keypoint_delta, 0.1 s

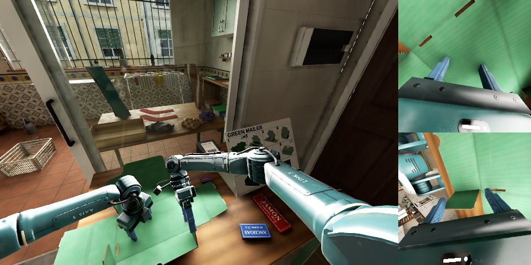R -34 523 280, 25 74 -62, -27 67 69, 91. L -213 568 290, 0 100 0, 38 0 92, 70. Base. Camera 583, 0 50 87, 100 0 0

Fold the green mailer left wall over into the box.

R497503508499503503501497497 L499506498501501498501499499 B500500500
